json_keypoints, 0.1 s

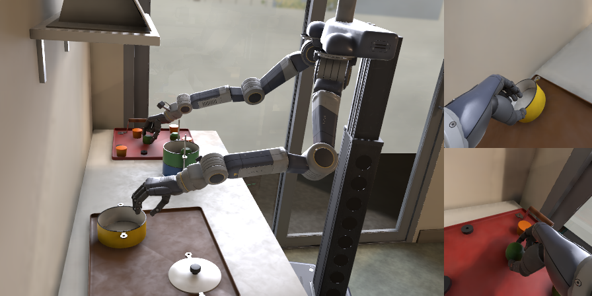R 754 -206 27, 29 26 -92, 78 -63 7, 25, tips 15 19 124, 15 74 125, 7 44 69, -10 40 61, -21 40 55. L 591 495 87, 37 2 -93, -93 -7 -37, 24, tips 15 -27 124, 21 -67 126, 4 -66 125, -13 -67 122, -28 -69 109. Base. Camera 353 1508 706, 4 -93 -37, -99 -7 9
{"right": {"points": [719.5, -236.7, 138.1, 736.9, -192.1, 25.9, 771.6, -220.0, 29.0], "thumb": [15.3, 19.2, 124.0], "index": [15.4, 73.9, 125.4], "middle": [6.5, 43.7, 69.4], "ring": [-9.6, 40.2, 61.0], "little": [-20.7, 39.9, 55.4]}, "left": {"points": [546.6, 492.2, 198.3, 570.4, 493.6, 78.6, 611.5, 496.7, 95.1], "thumb": [14.8, -27.0, 124.2], "index": [21.2, -66.6, 125.9], "middle": [4.1, -66.2, 125.2], "ring": [-12.7, -66.8, 121.7], "little": [-27.6, -68.8, 109.3]}, "base": [0.0, 0.0, 0.000]}

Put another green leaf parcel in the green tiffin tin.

{"right": {"points": [719.2, -236.7, 136.8, 742.1, -196.8, 25.0, 765.4, -215.5, 27.1], "thumb": [15.5, 32.6, 121.9], "index": [16.7, 59.9, 123.0], "middle": [6.5, 43.7, 66.4], "ring": [-9.6, 40.2, 58.0], "little": [-20.7, 39.9, 53.4]}, "left": {"points": [546.9, 492.0, 198.3, 570.8, 493.4, 78.7, 611.7, 496.6, 95.0], "thumb": [14.8, -27.1, 124.2], "index": [21.1, -67.3, 125.8], "middle": [4.1, -66.3, 125.2], "little": [-27.7, -69.1, 109.2]}, "base": [0.0, -0.1, 0.000]}
